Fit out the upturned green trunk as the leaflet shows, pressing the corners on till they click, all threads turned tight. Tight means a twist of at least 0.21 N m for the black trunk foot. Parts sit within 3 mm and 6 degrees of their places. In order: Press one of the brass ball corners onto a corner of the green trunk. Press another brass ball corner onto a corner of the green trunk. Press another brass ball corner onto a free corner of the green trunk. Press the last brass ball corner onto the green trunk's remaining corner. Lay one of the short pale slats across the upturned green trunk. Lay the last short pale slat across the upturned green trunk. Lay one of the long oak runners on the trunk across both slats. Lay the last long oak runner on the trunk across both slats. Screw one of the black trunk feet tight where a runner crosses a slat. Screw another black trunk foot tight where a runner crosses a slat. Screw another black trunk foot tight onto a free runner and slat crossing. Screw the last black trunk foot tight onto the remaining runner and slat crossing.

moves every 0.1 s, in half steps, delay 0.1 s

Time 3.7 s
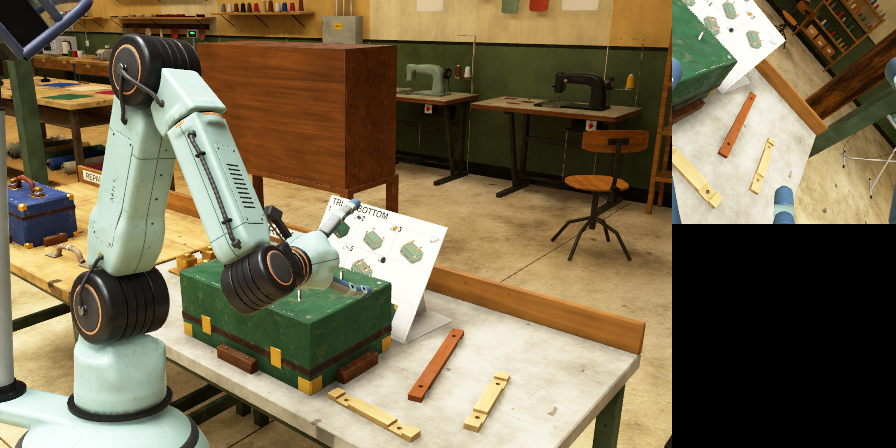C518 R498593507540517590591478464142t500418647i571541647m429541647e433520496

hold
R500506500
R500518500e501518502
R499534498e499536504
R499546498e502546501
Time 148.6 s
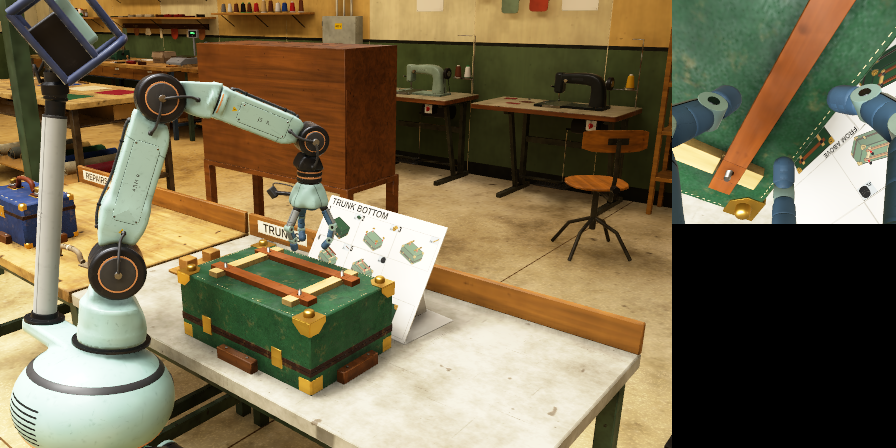C518 R479632631495600499566504575069t500458647i537521647m463521647e405543605

Rt500474503i522513503m478513503
Rt500469501i529517500m471517500
Rt500473497i525514497m475514497
Rt500483497
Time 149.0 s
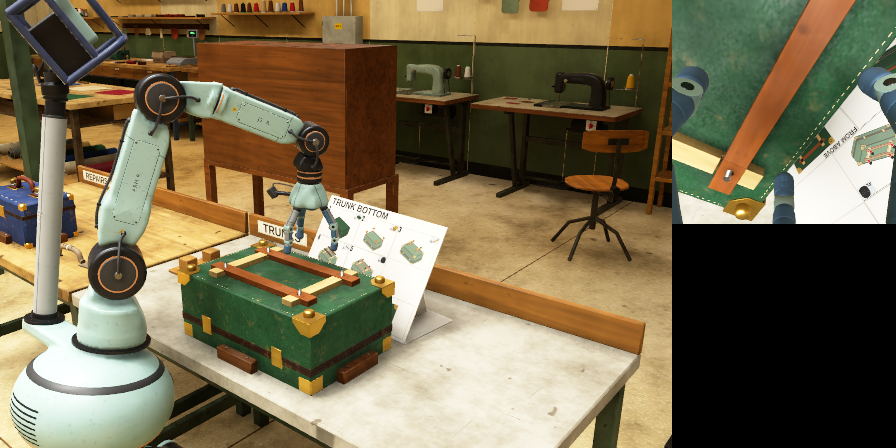C518 R479632631495600499566504575125t500429650i561535649m439535649e405543605

Rt500492498
hold
Ri501501500
R497486503501496498500t500513500i489494500m511494500
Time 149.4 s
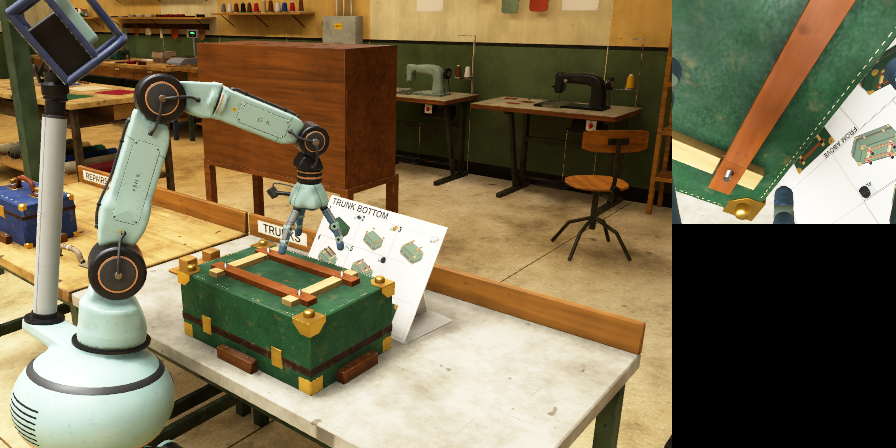C518 R479632631495600499566504575142t500418647i571541646m429541646e405543605

R490458509502490493500t500513500
R477444521505484488500i490494500m510494500
R465450539508478483500t500506499i491495499m509495499
R459466555511474478500t500506500i490494500m510494500
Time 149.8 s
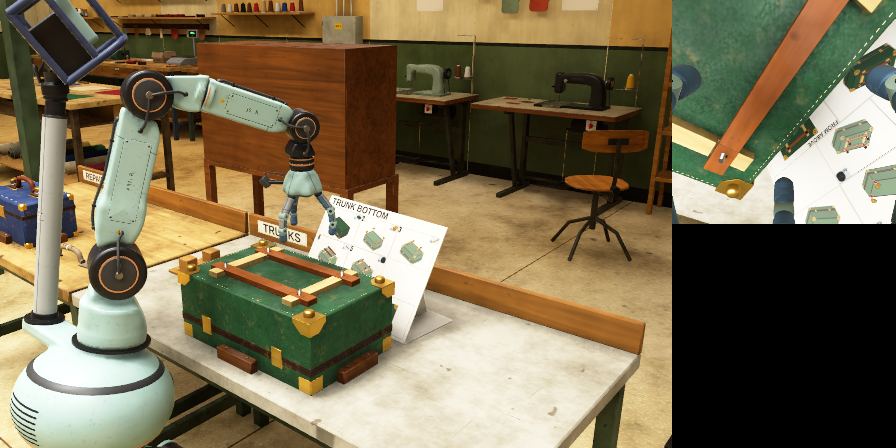C518 R476624635502600502559497581121t500431647i559534647m441534647e399541603

R457480564513474478500t500506500i490494500m510494500
R460490567511474480500t500506500i489494500m511494500
R466500572511474480500t500507500i489494500m510494500
R473508574514474482500t500508500i490494500m510494500
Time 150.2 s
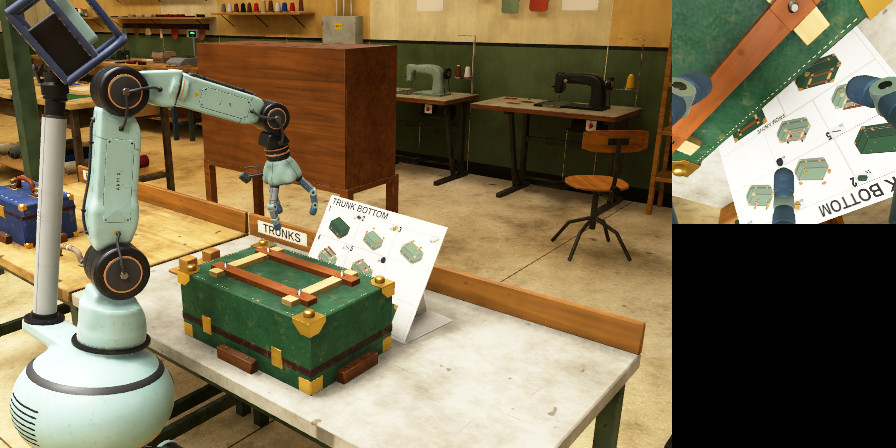C518 R466620651519597513537480591093t500440647i545526647m455526647e385538596

R474516578512472482500t500509500i490494495m510494495
R479524582507470488500t500509500i490494491m510494492
R484532592499468496500t500509500i488493487m512493487
R490540592492468502500t500509498m509495490
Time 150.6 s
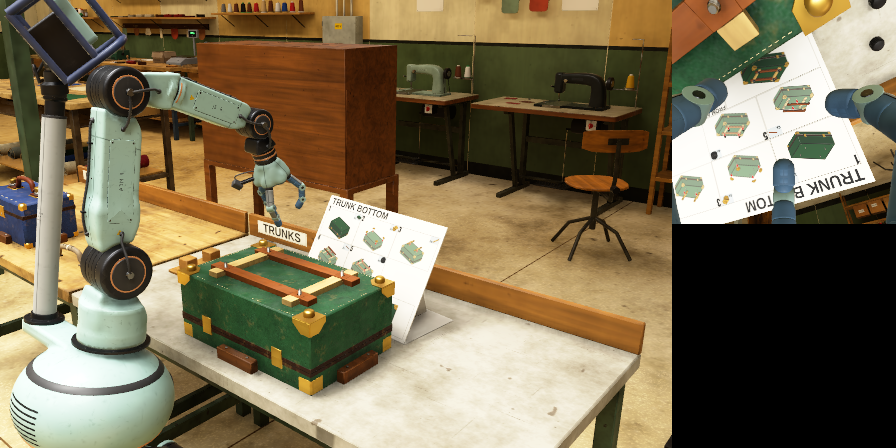C518 R462625670523595522514474596065t500451647i531518638m469518639e389539598

R496546590491468505500t500512492i496498494m504498494
R499550587489468505500t500512489i498499498m502499498
R501556585487468506500t500512489
R504560582489468505500t500506499i496498498m504498498
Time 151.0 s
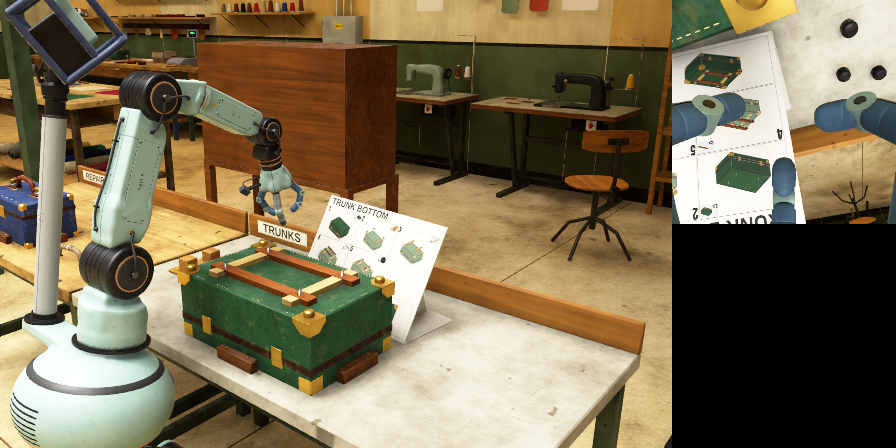C518 R461634687516597518494482598049t500464638i527515632m473515633e399543610

R507562579489468505500t500497504i500500501m501500500
R509566576488468503500t500499500i501500500
R510570574488468503500t500503494m498501501
R511570570489468505500t500503496i498499499m502499499
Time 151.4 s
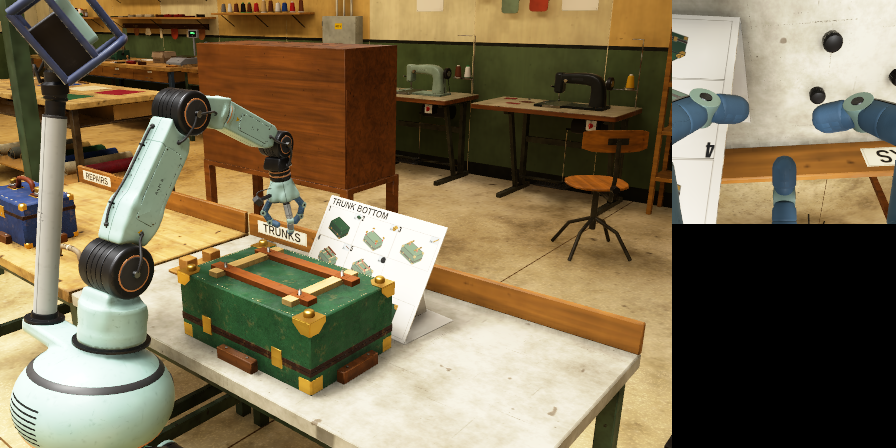C518 R462648704509599511470492595046t500466637i526515632m475515632e410554628

R512572567489468505500t500501498i500501500m499500500
R514574567491468505500t500500499i498499499m501499499
R514576565491468505500t500503498i496498499m504498499
R511570555493472504500t500505497i493496497m507496497
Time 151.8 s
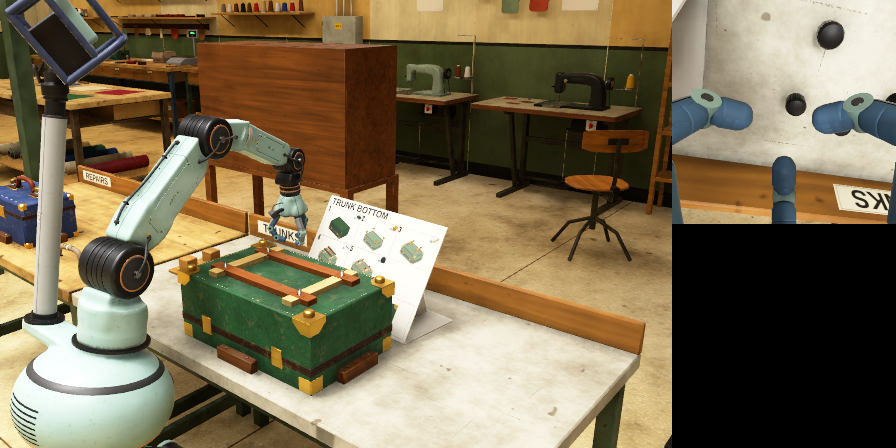C518 R465666721502600503445499584042t500469633i524514631m476514632e421577650

R511562547495480504500t500501500i502501501m498501501
R508542531499488502500
R504518513500494500500t500498501
hold
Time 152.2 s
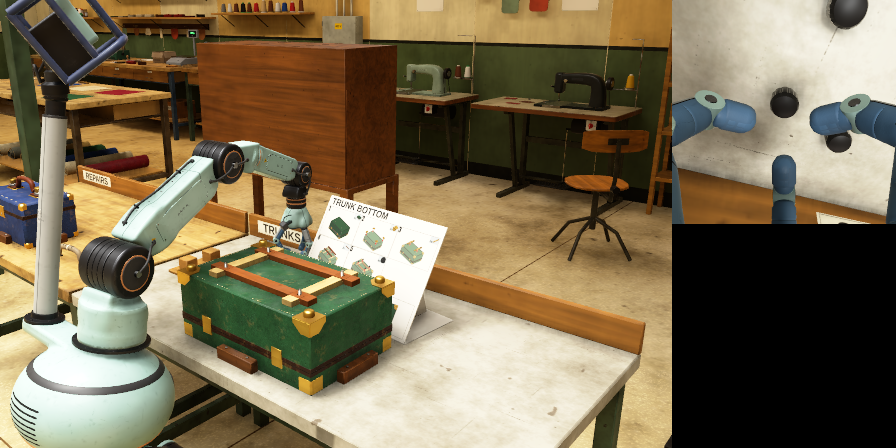C518 R467676728500600500436500577042t500470633i525515632m475515632e424590657

hold
hold
R503520503
R504540505
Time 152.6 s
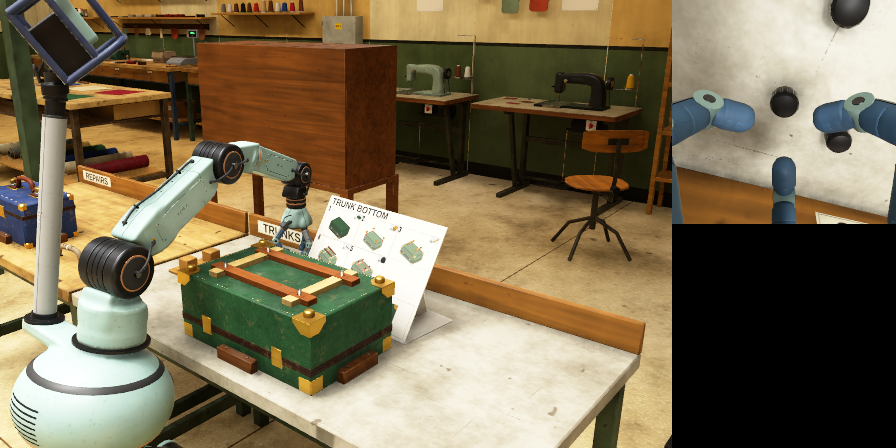C518 R467677728500600500436500577044t500470633i526515632m474515633e424591657

R504554507
R504556505
R501546502
R500532500
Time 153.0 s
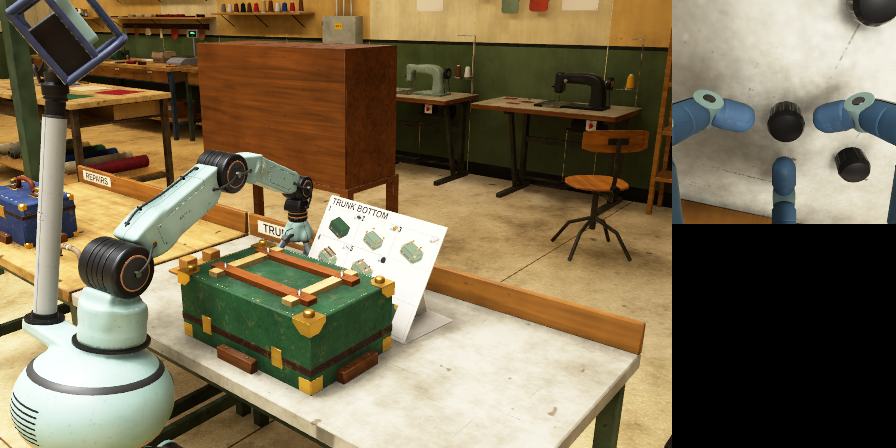C518 R467688730500600500436500577044t500470633i526515632m474515633e425597660

R500516500
hold
R500500500
hold
Rt500507500i496498500m504497500
hold
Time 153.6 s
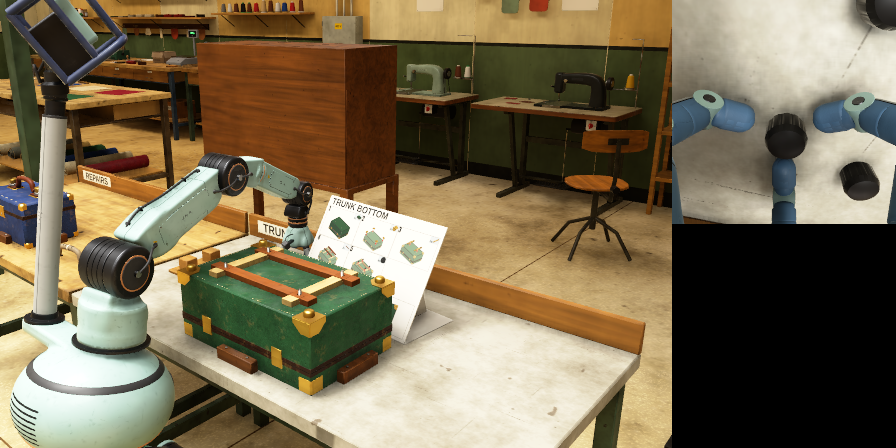C518 R468690730500600500436500577042t500471633i525515632m475515633e426598660

Ri496498500m504498500
Rt500503500i496497500m505498500
Rt500502500i496497500m505498500
Rt500502500i496498500m504497500
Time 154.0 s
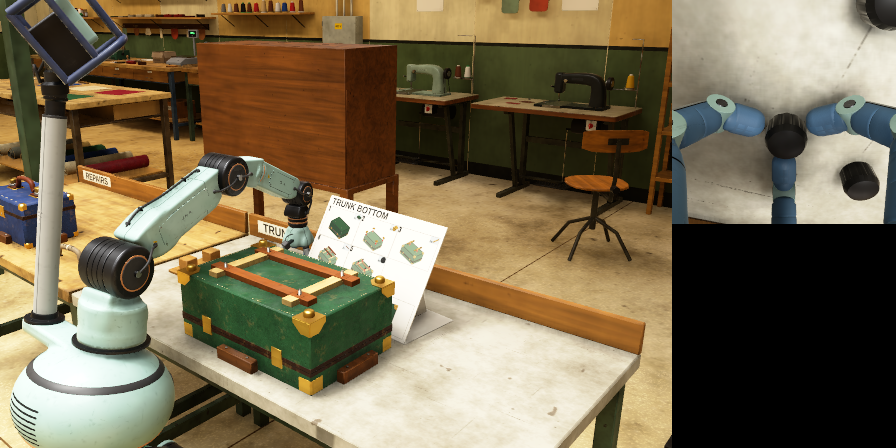C518 R467690730500600500436500577031t500477633i521512632m480512633e426598660

Rt500503500i496498500m504497500
Rt500503500i496498500m504497500
Rt500504500i500501500m501500500
Rt500501499i497498498m504498498
Rt500506495i490494493m511494492
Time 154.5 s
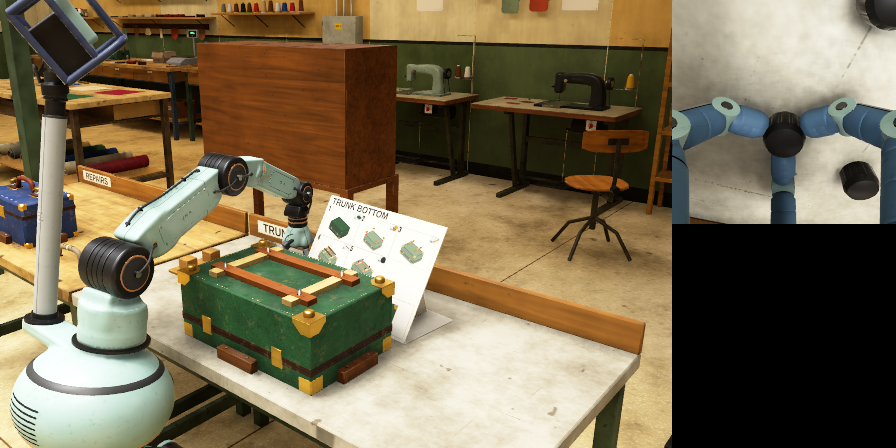C518 R468690730500600500436500577024t500481633i518511633m483510633e426598660

Rt500510492i483490488m517490487
Rt500512492i482490487m517490487
R500496500t500511493i483491488
R499472498500502500500m516491488
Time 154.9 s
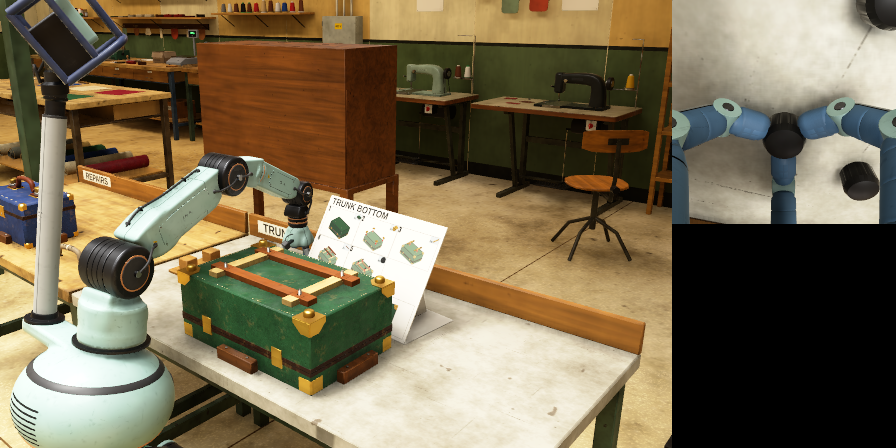C518 R467690730500600500436500577021t500481632i517509632m484509632e426598660

R496444495502504499500
R490422480506508498500
R488412464507514496500
R487412445507516496500
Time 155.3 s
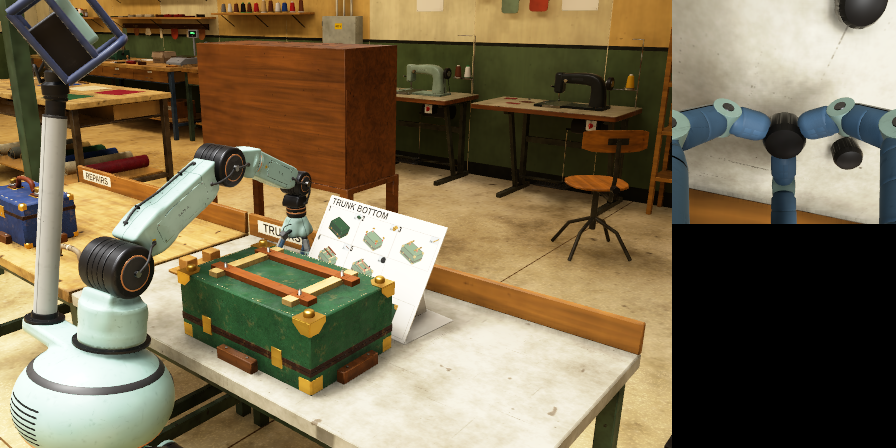C518 R466680728501600502439499579021t500481632i517509632m484509632e424589656

R489418430509516495500
R494428419509518493500
R496434412509518493500
R501442406509516495500
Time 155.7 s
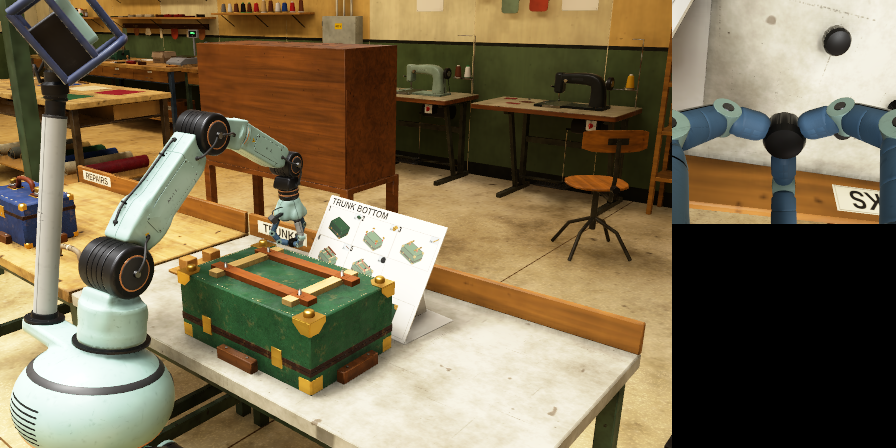C518 R464660711507599510451495587021t500481632i517509632m484509632e415561636

R505448405509516495500
R509452404507518494500
R511456404507518494500
R514458401506516492500
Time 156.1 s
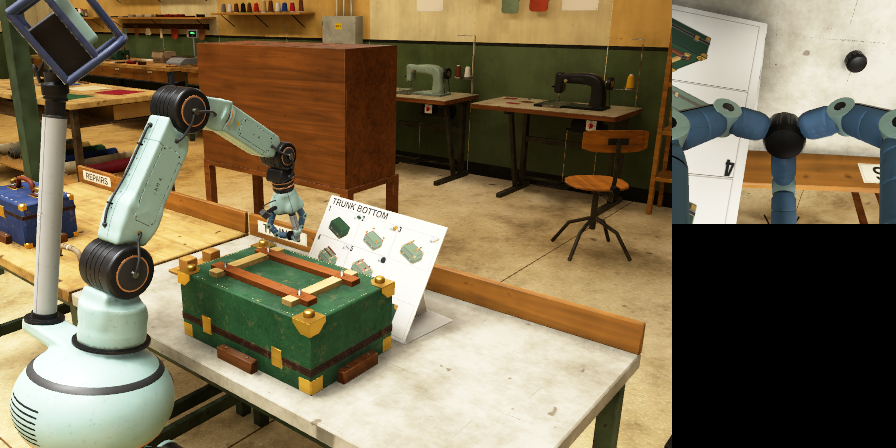C518 R466650692512598515461490592021t500481632i517509632m484509632e409551623

R516462400506516492500
R519466397506518492500
R522468399506518490500
R524470400504516491500
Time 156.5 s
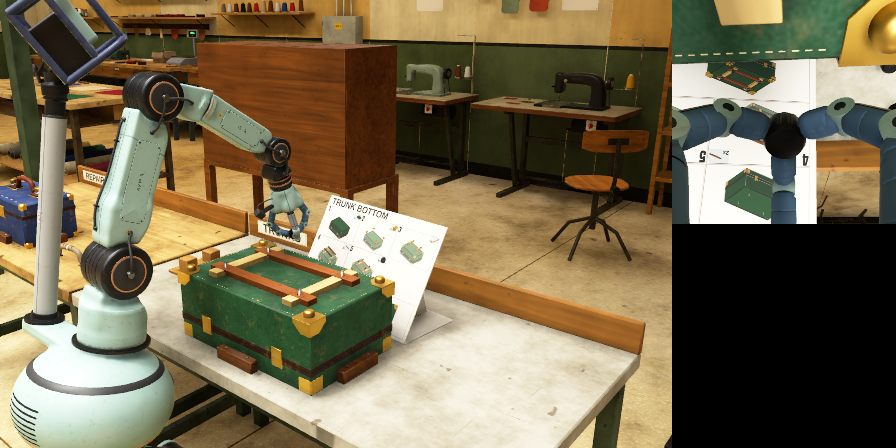C518 R470641667522596520474486596021t500481632i517509632m484509632e396541604

R526472399502518493500
R529474401496518499500
R531476402489518507500
R538478404487518514500
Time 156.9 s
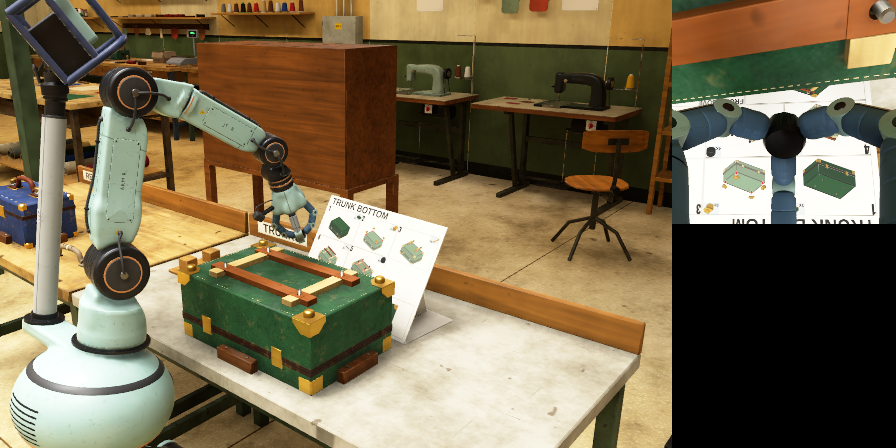C518 R476635645527595517486486598021t500481632i517509632m484509632e389539599

R542482403486516518500
R546486402487516520500
R549488406489518522500
R558494409490518524500
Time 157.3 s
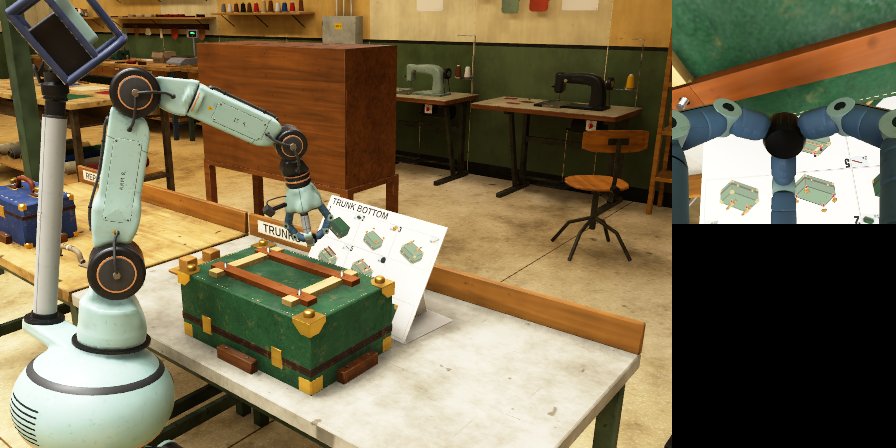C518 R483631626517598507498493600021t500481632i517509632m484509632e395540601

R565504420491516521500i482492488m516490488
R567516448494514516500
R561522479496510509500
R536516496497504505500
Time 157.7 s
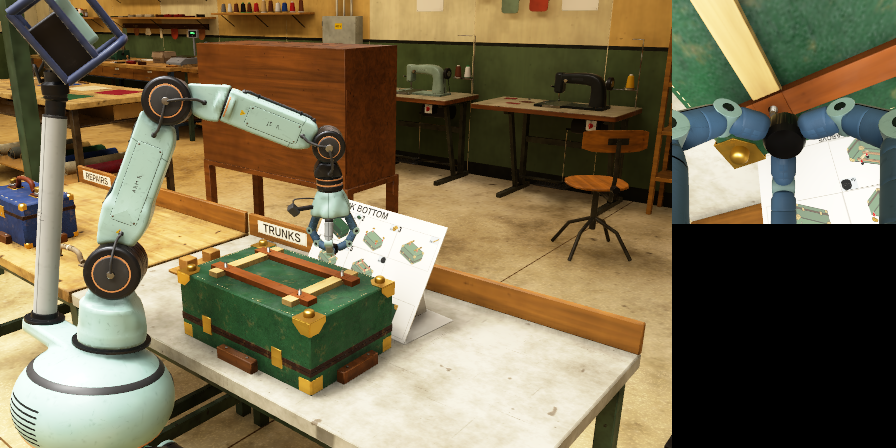C518 R498632609501600501512499599021t500481632i517509632m484509632e417547602

hold
hold
hold
R499518502
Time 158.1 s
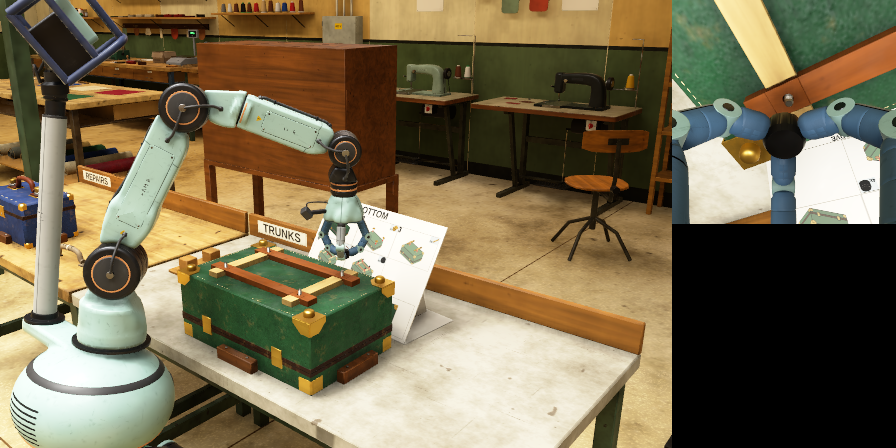C518 R501634609500600500513500599021t500481632i517509632m484509632e418548602

R497536505
R497538505
R499532504
R499522504
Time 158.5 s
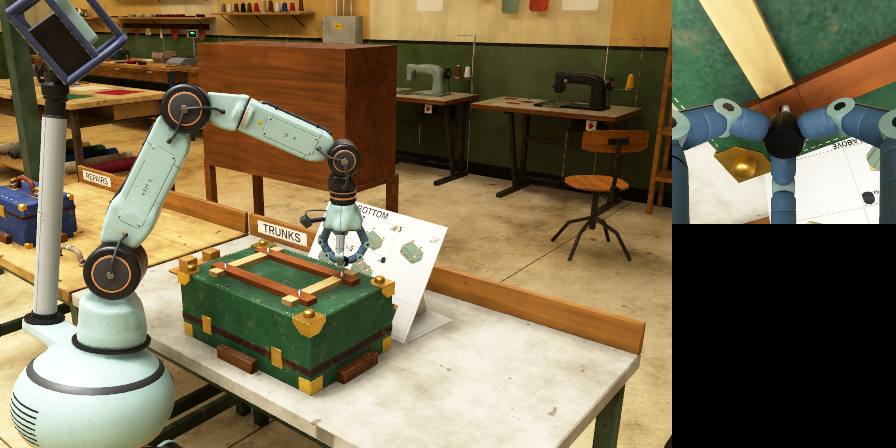C518 R501639609500600500513500599021t500481632i517509632m484509632e420549602

R501510502
R498504501
R497504497
R499504496
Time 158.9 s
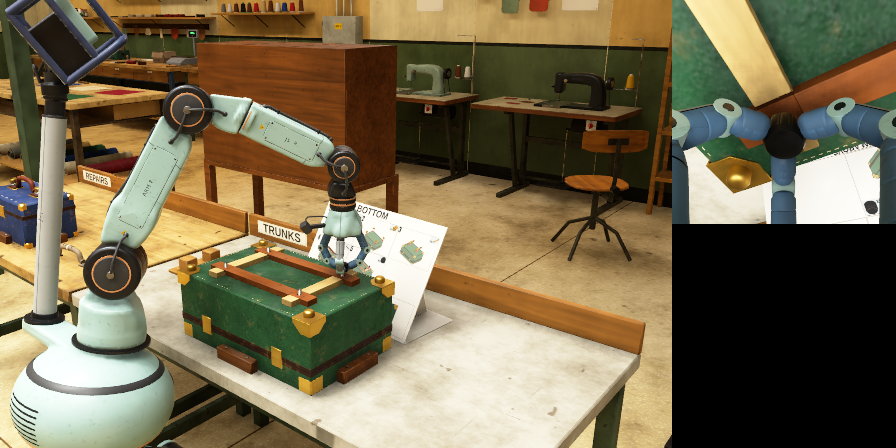C518 R501642610500600500513500599021t500481631i517509632m484509632e421549603

R503504497
R502504499
R501504502
R501506502
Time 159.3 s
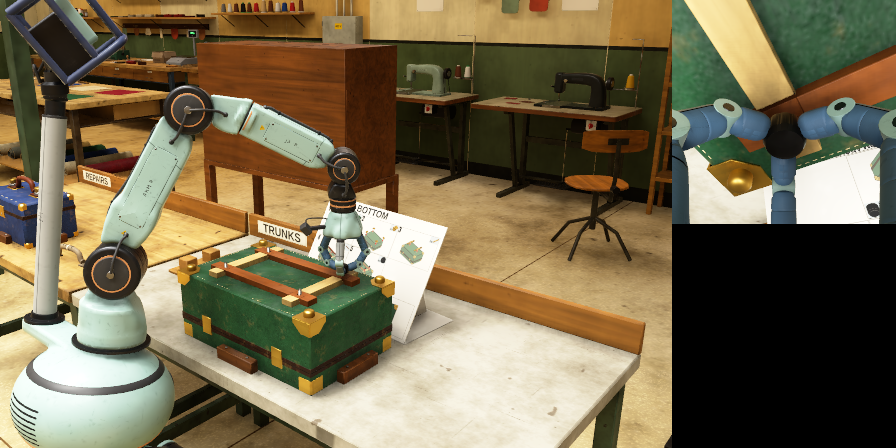C518 R501643609500600500513500599021t500481632i517509632m484509632e421549602

R500506500
R500504500
hold
hold
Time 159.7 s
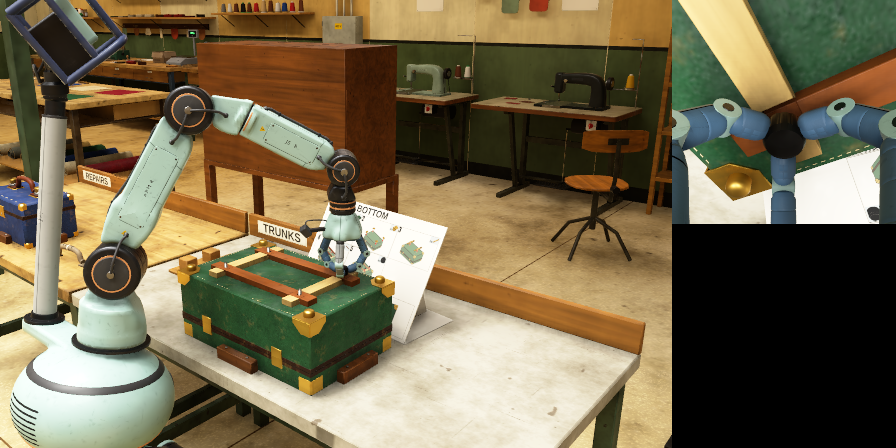C518 R500644610500600500513500599021t500481632i517509632m484509632e421549603

Rt500513491i479490484m519489484
R500500500500502500500t500514491m520488484
R500500500500506500500
R499500498500516500500
R499500498500548500500
R500500500500582500500
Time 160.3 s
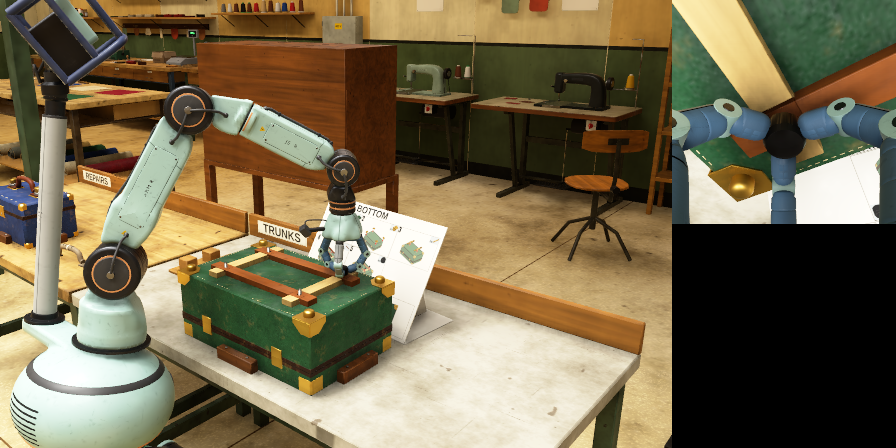C518 R500644609500600500524500597021t500481632i517509632m484509632e421549602

R500500500500598500500
R500500500498602501500
R500500500498602501500
R500500500500602500500
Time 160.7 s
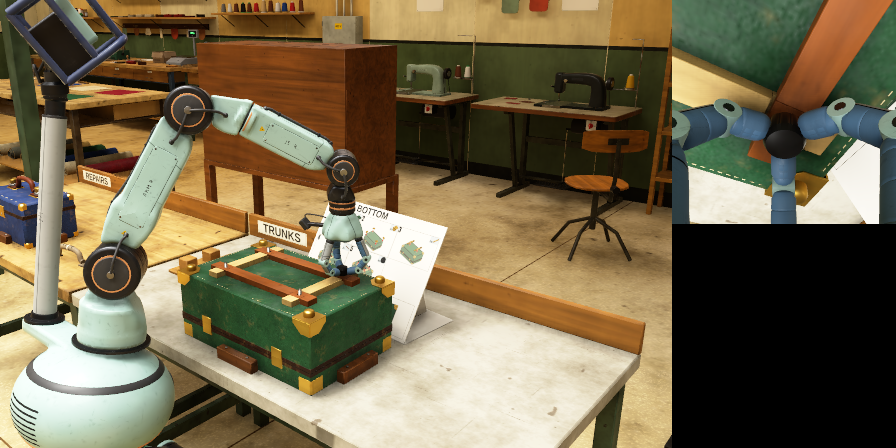C518 R500644609500600500583500556021t500481632i517509632m484509632e421549603

R500500500500604500500
R500500500500602500500
R500500500498600501500
R500500500498602501500
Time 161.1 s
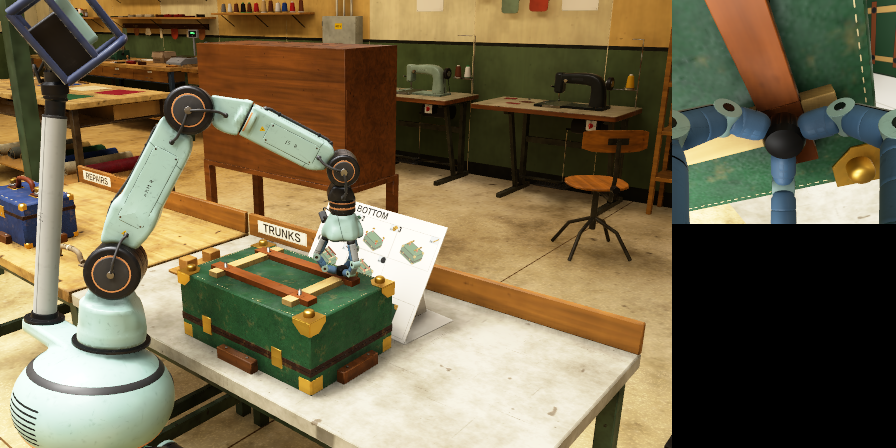C518 R500644609500600500598500482021t500481632i517509632m484509632e421549603

R500502500499602498500
R500502500499602498500t500513492i479491485m519489485
R502502499500602500500
R502502499501602502500
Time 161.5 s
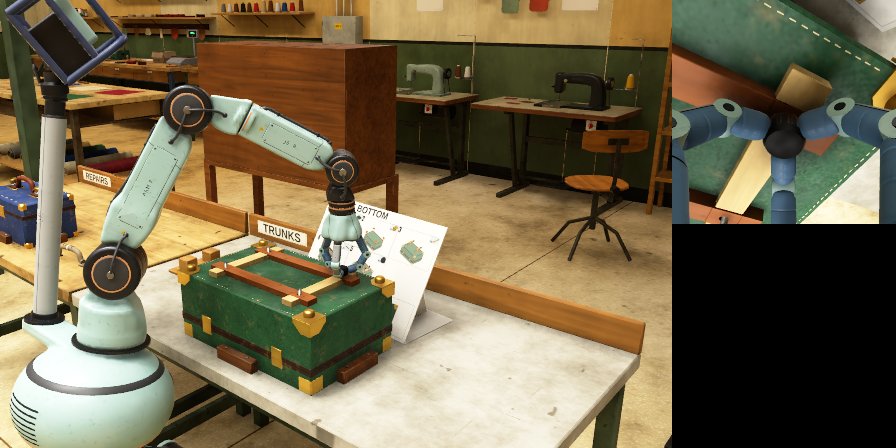C518 R500644609500600500557500418021t500481632i517509632m484509632e421549603

R502502499498602501500
R502502499498602501500
R502502499500602500500
R502502499500602500500
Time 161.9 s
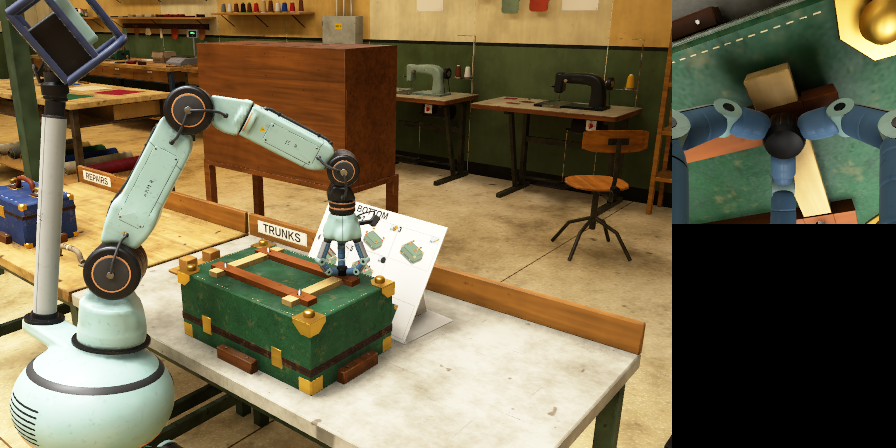C518 R500644610500600500483500401021t500481632i517509632m484509632e421549603

R502502499498602501500
R502502499498602501500
R501502498500602500500
R501502498500594500500
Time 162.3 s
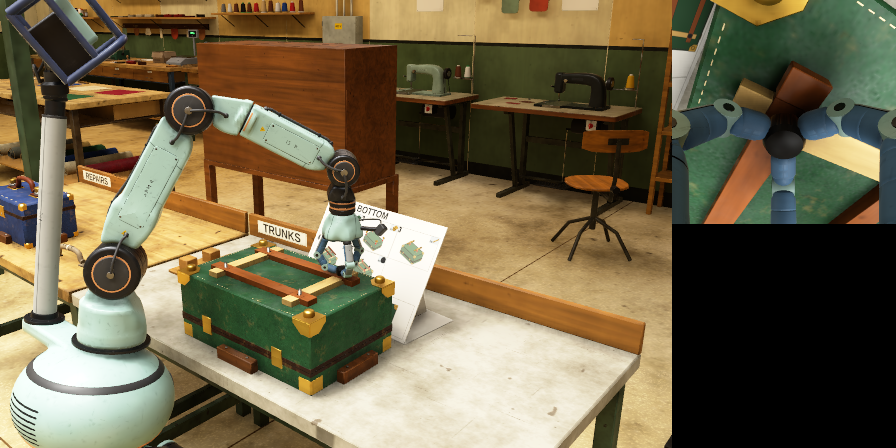C518 R500644610500600500419500441021t500481632i517509632m484509632e421549602

R501502498498558501500
R501502498500522500500
R501502498500504500500
hold
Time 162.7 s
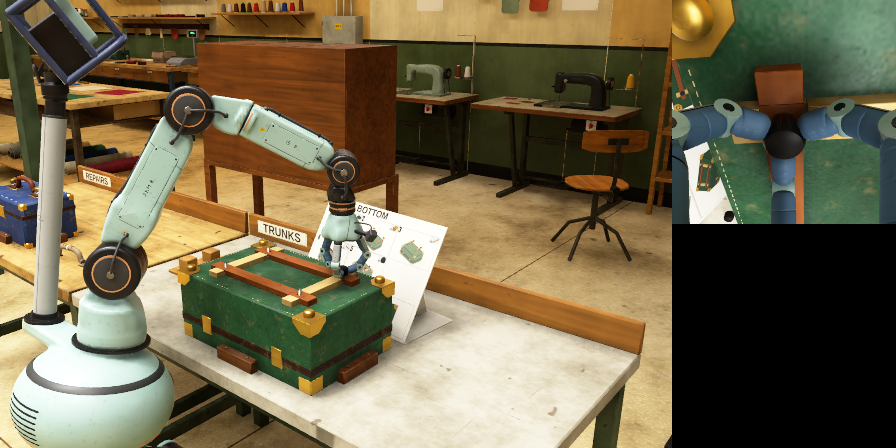C518 R500645610500600501403500475021t500481632i516509632m484509632e421549602

Rt500510494i484493490m515491489
R499502498500498500500t500503498i494497497m506497497
R502502499500496500500t500499500i501500500m499500500
R502502499500494500500t500497500i503502500m497502500
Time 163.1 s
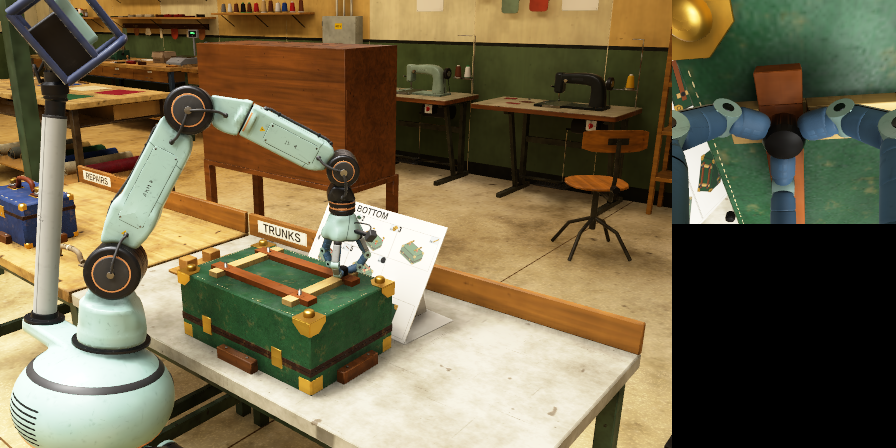C518 R500645610500600500404500474023t500481632i517510632m483509632e421549603

R500500500500484500500t500495500i504502500m496502500
R500500500500448500500t500492501i507504500m494504500
R500502500500410500500t500494501i505503501
R500502500500394500500t500497500
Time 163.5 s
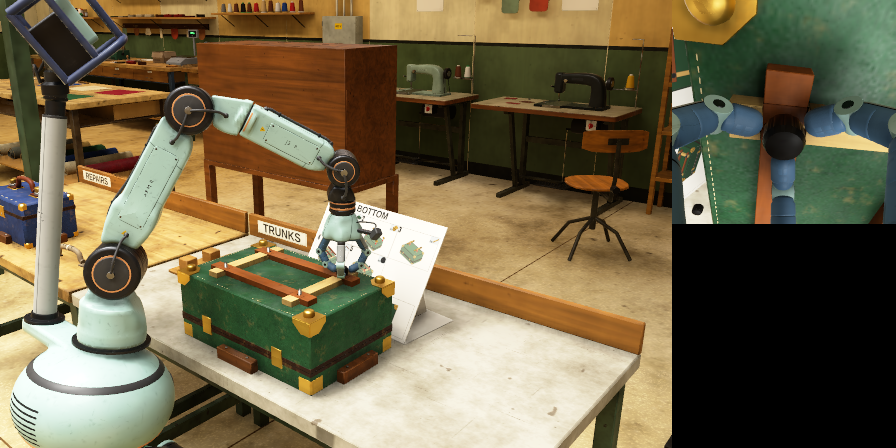C518 R500645609500600500414500448035t500474632i522513632m478512632e421549603

R500500500502390499500m499501500
R500500500502388499500
R500500500500390500500
R500500500500392500500t500500501
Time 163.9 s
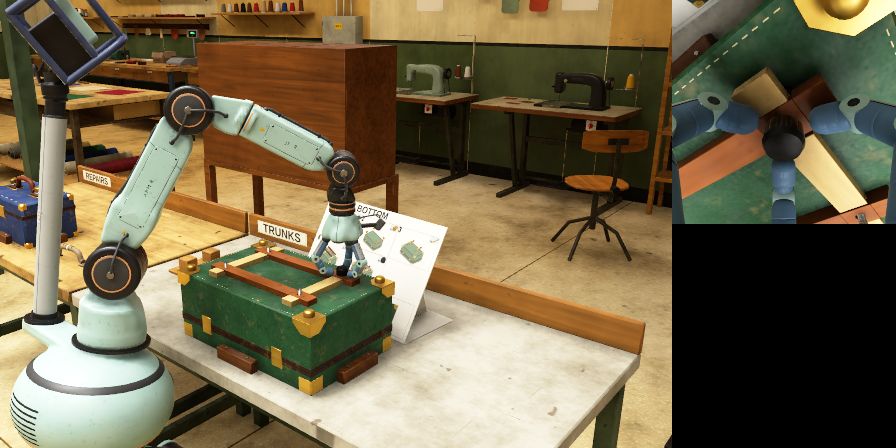C518 R500645610500600500482500402039t500473632i524514633m476513632e421549603

R500500500500392500500
R500500500500390500500
R500500500501390502500
R500500500501390502500
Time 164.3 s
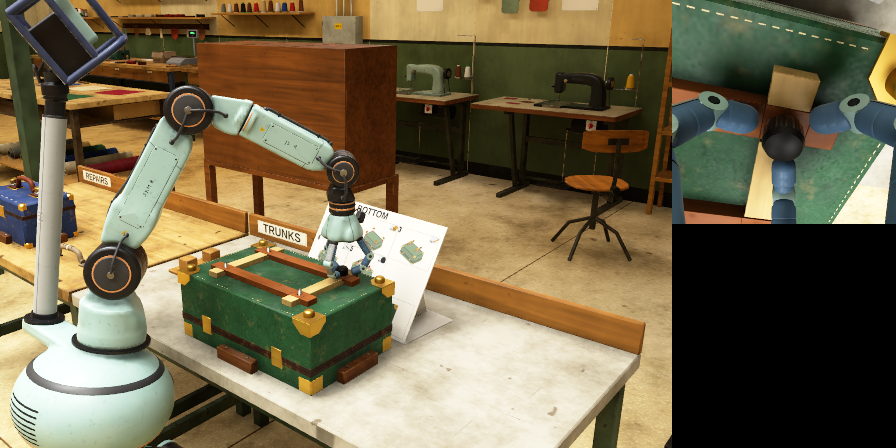C518 R500645610500600500569500427039t500472633i524514633m476513632e421549603

R500502500502392499500
R500502500502392499500
R499500498500390500500
R500500500500392500500
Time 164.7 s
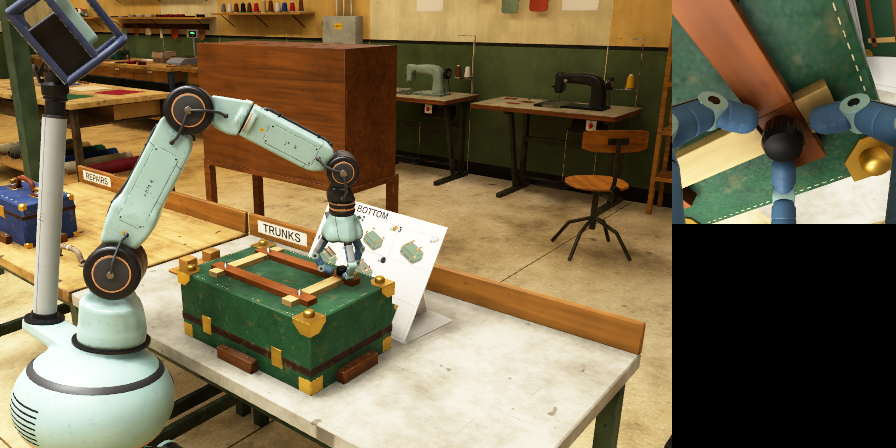C518 R500645610500600500600500491039t500472633i524514633m476513632e421549603

R500500500500390500500
R500500500500390500500
R500500500500390500500
R500502500500390500500
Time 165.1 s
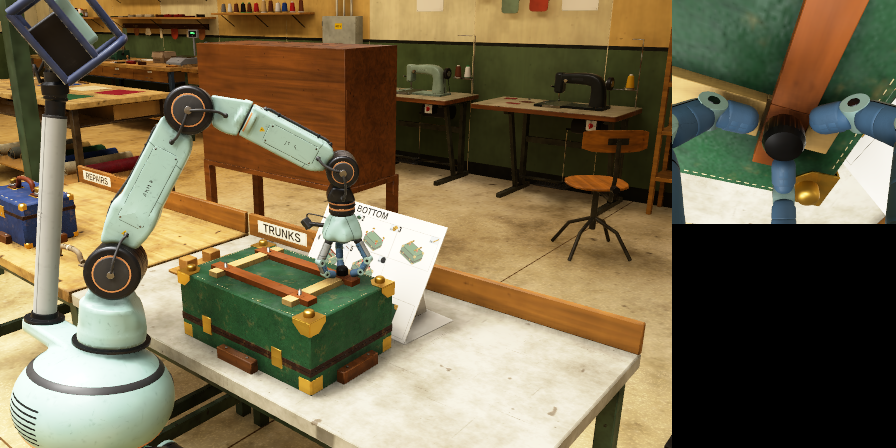C518 R500645609501600500573500568039t500472633i524514633m476513632e421549603

R500502500500390500500
R500500500501392502500
R500500500500390500500
R500500500500392500500
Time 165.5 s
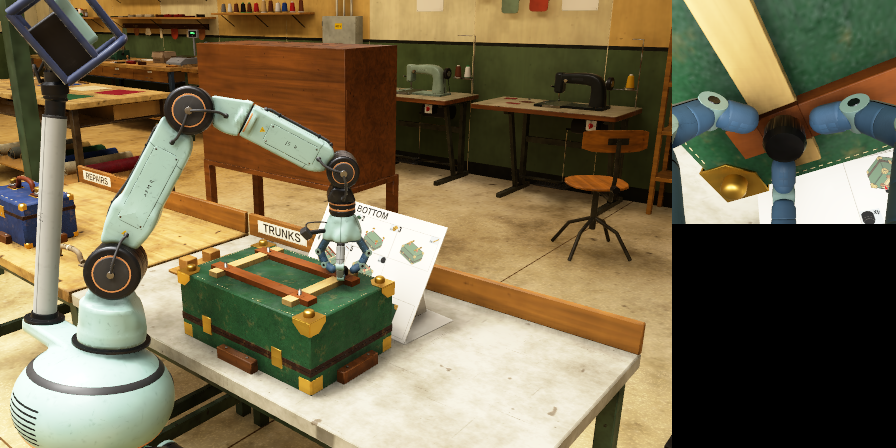C518 R500645609500600500498500600039t500472633i524514633m476513632e421549603

R500500500500392500500
R500500500500390500500
R500500500500390500500
R500500500500388500500
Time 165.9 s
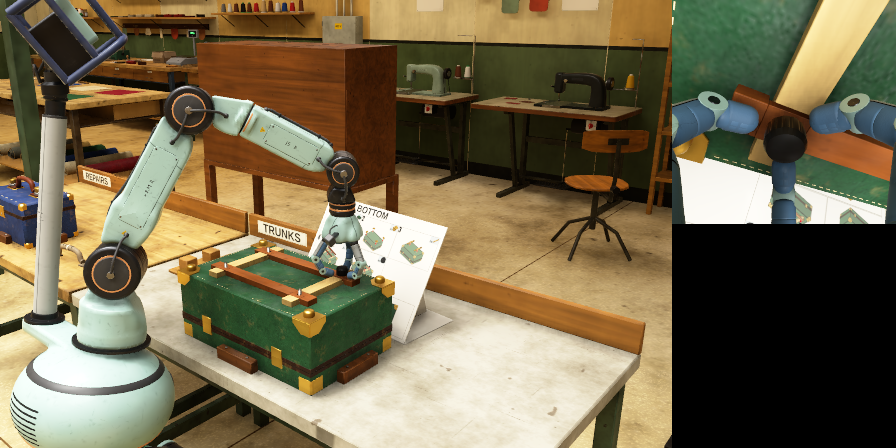C518 R500645609500600500418500557039t500472633i524514633m476513632e421549603

R500502500500398500500
R500500500500438500500
hold
R500500500500498500500
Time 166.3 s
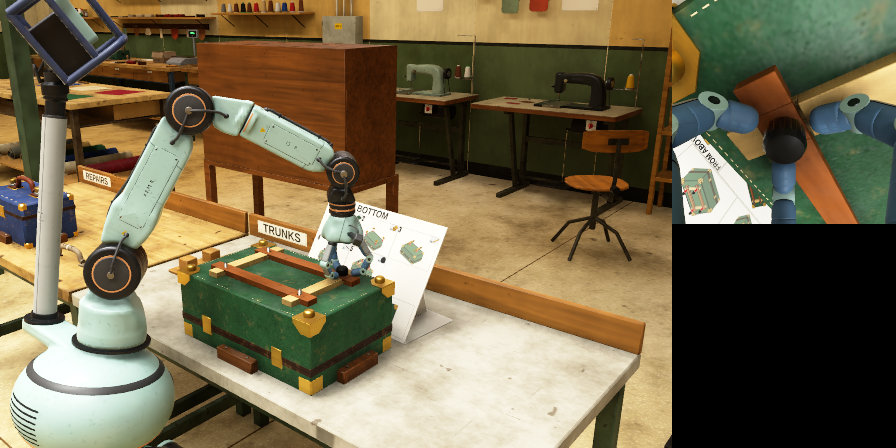C518 R500645609500600500401500512039t500472633i524514633m476513632e421549603

hold
Rt500506500i495497500m505497500
Rt500503499i497498499m503498499
R500500500500502500500t500511494i486492491m514492491
R500500500500506500500t500503500i496497500m504498500
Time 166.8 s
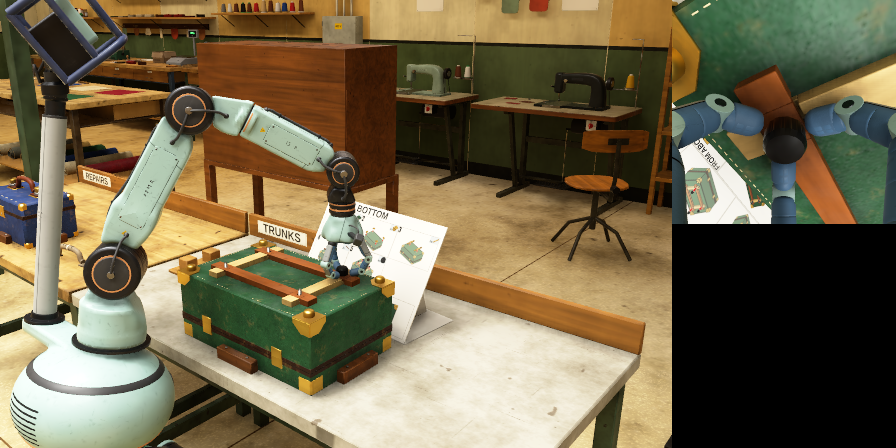C518 R500645609500600500401500513031t500476632i520512632m480511632e421549603

R500500500500516500500i500500502m500501502
R500498500500552500500t500502499i494497497m506497497
R500502500500588500500t500512491i481490485m519489485
R500502500500604500500t500520484i473485473m527484473
